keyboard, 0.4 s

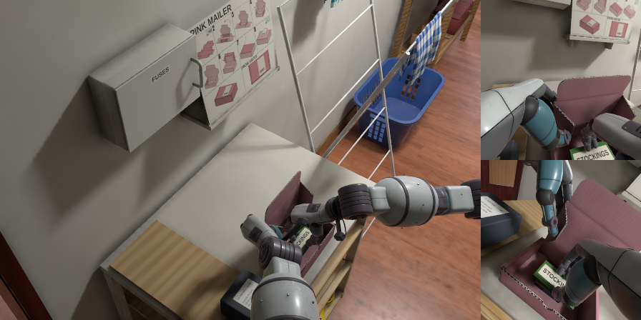R 190 1254 866, -3 100 0, -89 -2 46, 27, tips 21 34 154, 29 82 154, 6 81 154. L 86 1172 830, 33 81 49, 81 1 -58, 38, tips 22 -26 153, 30 -84 155, 6 -83 155. Base. Camera 2094, 0 73 69, 100 0 0

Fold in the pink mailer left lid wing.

R> d2 r3 s2 x2 L> a31 r4 s43 k10 j8 x7 thumb -1 -7 0
